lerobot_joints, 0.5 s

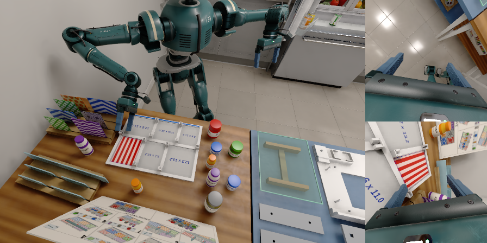R joints 58 98 -79 135 -160 68 7, 402 -472 86, 65 -48 -59, 47 -35 81, 100. L joints 97 79 -75 135 92 -95 57, 356 291 185, 30 0 -95, 1 -100 0, 110. Torso joints 365. Base. Camera 906 -456 710, -55 29 -78, 42 91 3
{"right_j1.pos": 57.5, "right_j2.pos": 97.6, "right_j3.pos": -79.1, "right_j4.pos": 134.9, "right_j5.pos": -160.2, "right_j6.pos": 68.3, "right_j7.pos": 6.9, "right_grip.pos": 91, "left_j1.pos": 96.7, "left_j2.pos": 78.8, "left_j3.pos": -74.9, "left_j4.pos": 135.4, "left_j5.pos": 91.9, "left_j6.pos": -94.8, "left_j7.pos": 56.7, "left_grip.pos": 100, "t1.pos": 365.2, "forward.pos": 0.0, "left.pos": 0.0, "turn_left.pos": 0.0}

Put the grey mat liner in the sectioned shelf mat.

{"right_j1.pos": 66.3, "right_j2.pos": 104.0, "right_j3.pos": -62.9, "right_j4.pos": 127.9, "right_j5.pos": -115.4, "right_j6.pos": 73.4, "right_j7.pos": -24.3, "right_grip.pos": 34, "left_j1.pos": 96.8, "left_j2.pos": 78.8, "left_j3.pos": -74.9, "left_j4.pos": 135.4, "left_j5.pos": 91.9, "left_j6.pos": -94.8, "left_j7.pos": 56.7, "left_grip.pos": 100, "t1.pos": 365.2, "forward.pos": 0.0, "left.pos": 0.0, "turn_left.pos": 0.0}
